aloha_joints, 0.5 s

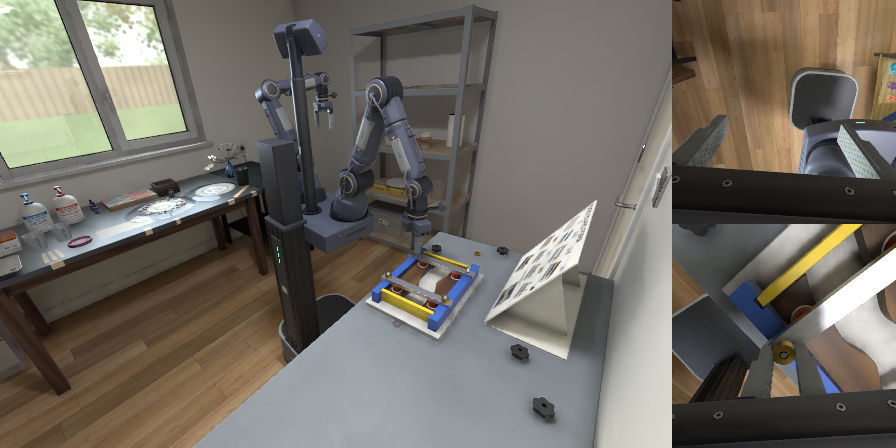R joints 84 4 -3 128 -2 27 -61, 73 -484 92, 0 0 -100, -42 -91 0, 21. L joints 8 -10 8 93 -19 97 -2, 310 319 414, 0 0 -100, 0 -100 0, 110. Torso joints 574. Base. Camera -689 -1040 653, 54 71 -44, 78 -63 -6
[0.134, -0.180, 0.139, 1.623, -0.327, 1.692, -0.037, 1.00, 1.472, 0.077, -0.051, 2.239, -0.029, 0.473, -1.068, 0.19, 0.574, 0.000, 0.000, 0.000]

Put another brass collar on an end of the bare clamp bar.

[0.134, -0.180, 0.139, 1.623, -0.327, 1.692, -0.037, 1.00, 1.471, 0.115, -0.053, 2.241, -0.027, 0.435, -1.069, 0.32, 0.574, 0.000, 0.000, 0.000]
